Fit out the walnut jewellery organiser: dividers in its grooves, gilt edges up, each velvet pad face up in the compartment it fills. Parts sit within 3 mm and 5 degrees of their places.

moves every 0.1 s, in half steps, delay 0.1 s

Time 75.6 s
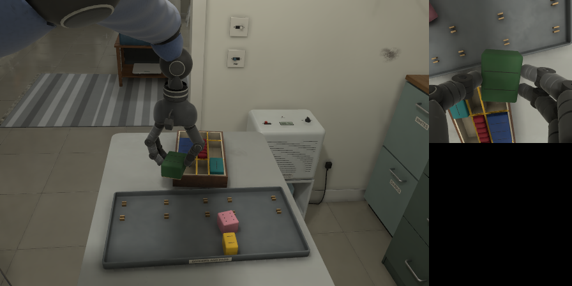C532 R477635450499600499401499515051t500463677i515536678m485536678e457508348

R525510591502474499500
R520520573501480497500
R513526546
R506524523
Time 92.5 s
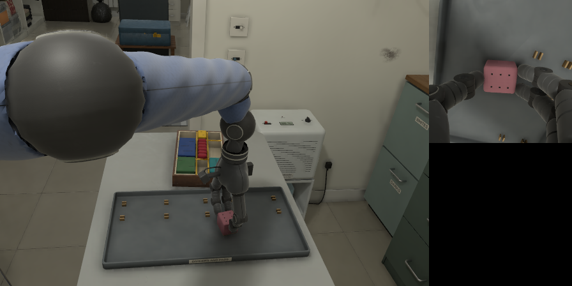C532 R513656416500600500465500594045t500465677i515533678m485532678e464533325

hold
R496494501t500512497i500490498m500490498
R496482501m500490498e499492503
R498464501e496484501
R499438503e491470499
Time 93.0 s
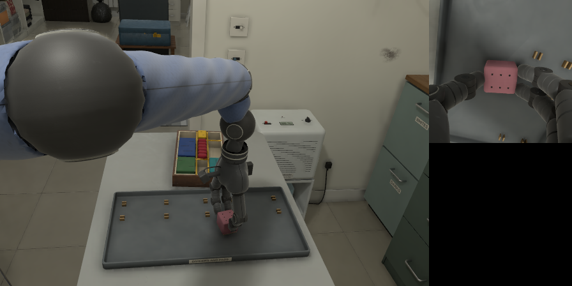C532 R513655415500600500465500594043t500467676i515532678m485532678e464532325

R496418508500502500500e489462504
R493416536500504500500e492460528
R491432568500506500500e493446570
R491460600498508501500e501462599
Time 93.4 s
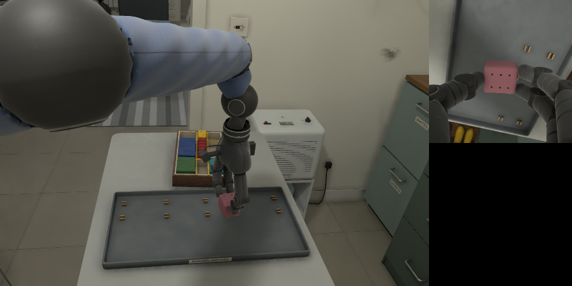C532 R513640418500600501466500594043t500467676i515532678m485532678e462524326

R489484619498510501500e508492609
R489498626500512500500e511512610
R488498624502512499500e507514611
R487498622502512499500
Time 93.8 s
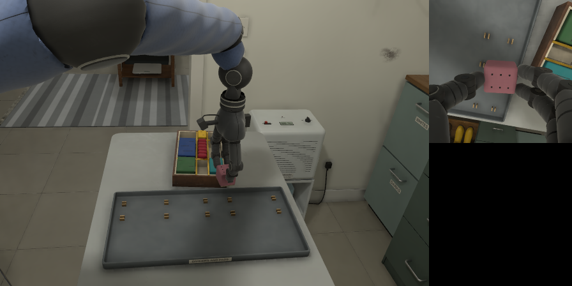C532 R511635445499600500475500597043t500467676i515532678m485532678e462519354

R486496625500512500500
R487496626500512500500e488512624
R487498626502510499500e477498628
R488496624502510499500e474510626
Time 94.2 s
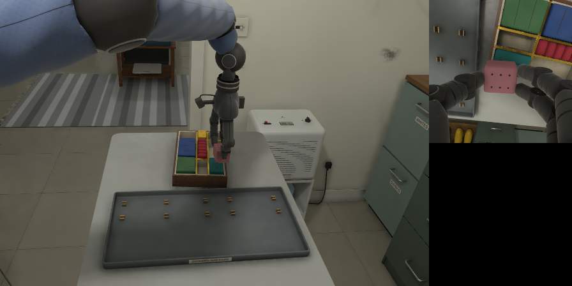C532 R509635472498600500483500599043t500467676i515532678m485532678e459520381

R488496624502512499500e472526627
R488498624501512497500
R487500622501510497500
R487508614502508499500
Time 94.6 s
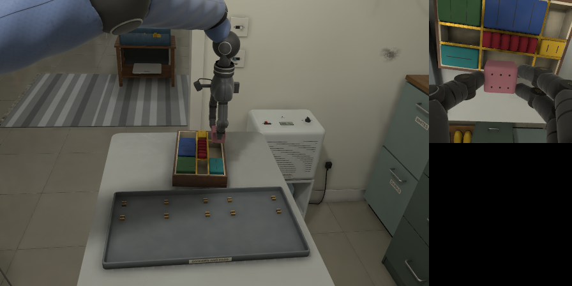C532 R507635495498600500491500600043t500467676i515532678m485532678e454524401

R489518596500508500500
R493524563
R494524532501502497500
R496514508
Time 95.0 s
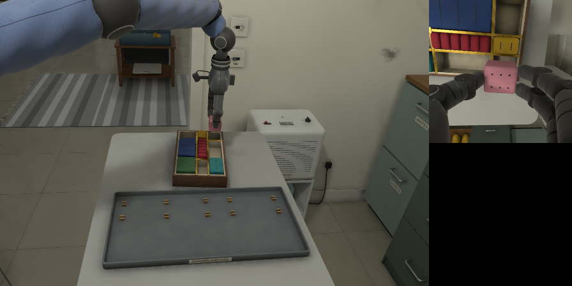C532 R505639516497600500496500600043t500467676i515532678m485532678e446534424

R499502498
hold
hold
hold
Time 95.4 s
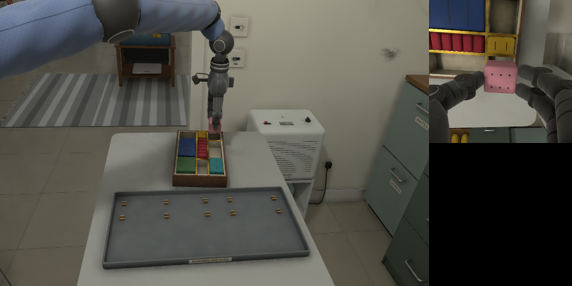C532 R505641517498600501496499600043t500467676i515532678m485532678e446535425

hold
R497500497
hold
R497498497
hold
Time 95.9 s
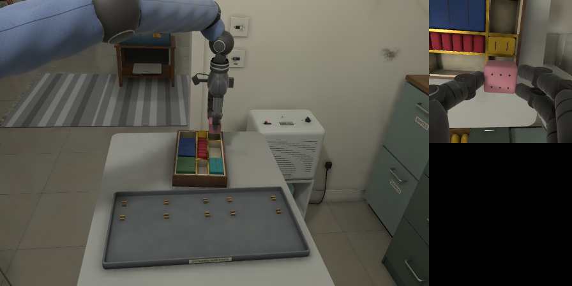C532 R505641517498600501496499600043t500467676i515532678m485532678e446535424

hold
hold
R496506501
R498516501
R498524501
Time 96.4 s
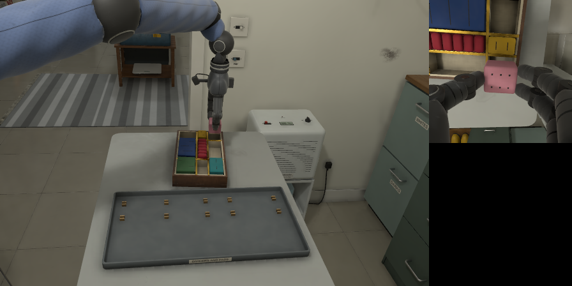C532 R505642517498600501496499600043t500467676i515532678m485532678e446536424

R497526499e497520518
R497528499
R496528499499500498500
R497526499
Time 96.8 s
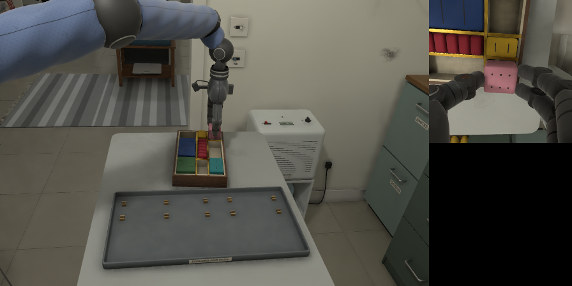C532 R505648517498600500496499600043t500467676i515532678m485532678e447538425

R498520501t500509498i500493498m500492498
R497510499t500503499i500497499m500497499
Rt500499500i500501500m500501500
Rt500498500i500502500m500502500
